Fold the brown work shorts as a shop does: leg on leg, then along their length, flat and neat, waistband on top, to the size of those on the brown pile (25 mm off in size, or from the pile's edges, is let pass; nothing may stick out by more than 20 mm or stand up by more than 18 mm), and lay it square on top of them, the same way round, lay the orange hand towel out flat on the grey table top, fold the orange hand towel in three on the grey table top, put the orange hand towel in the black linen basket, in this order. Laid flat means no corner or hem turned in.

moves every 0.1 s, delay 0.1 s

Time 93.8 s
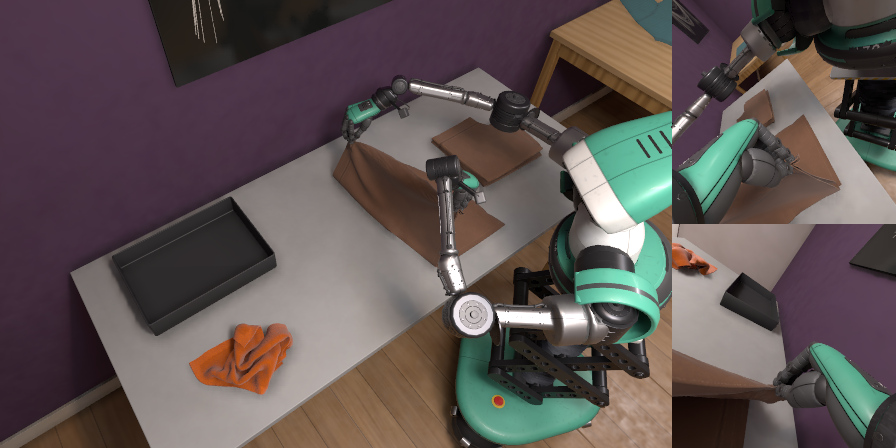C553 R511783543476597492408475470000t513541625i522550626m505552626r488547622l473549609e625747537 L579761459496600496425495435000t513462625i522451625m503451627r487452622l472451609e568744372

R507506505499499502500 L512509508e500503503
R507507505500499502500 L513511507e500506503
R508508506500499502500 L512512507501500499500e500507503
R507508505499499502500 L512513507e501507502
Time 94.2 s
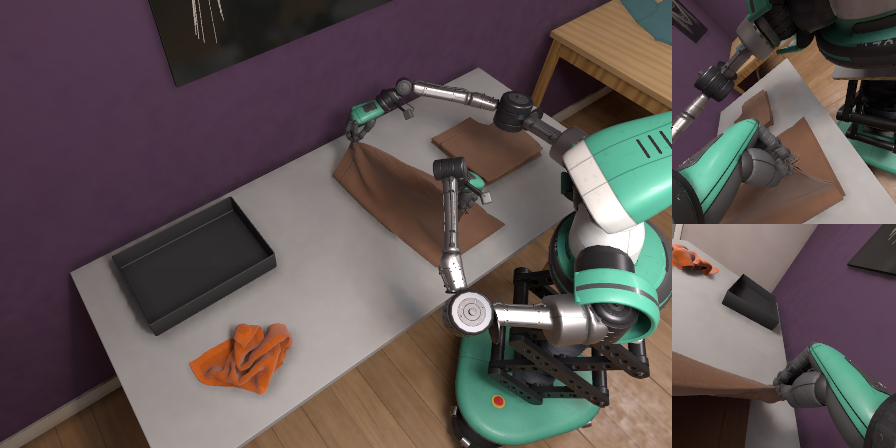C553 R514786545474596492409472469000t513541625i522550626m505552626r488547622l473549609e629750539 L584765462497600497425495435000t513462625i522451625m503451627r487452622l472451609e568745373

R507507506499499502500 L511514507e501507503
R507506505499499503500 L512513507e500506503
R508509505499499502500 L512514507e500507504
R507508505499499502500 L511512507501500500500e500506504
